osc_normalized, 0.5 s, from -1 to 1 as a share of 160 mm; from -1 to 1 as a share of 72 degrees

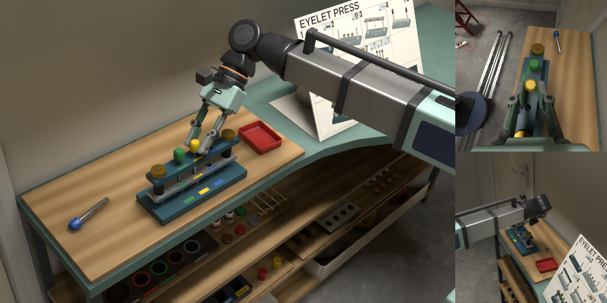R 675 253 137, -13 67 -73, 98 19 0, 22. Camera 59 795 842, 53 -54 -66, -67 -74 7

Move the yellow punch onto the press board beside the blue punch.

[0.000, 0.000, 0.121, 0.000, 0.000, 0.000, 0.77]
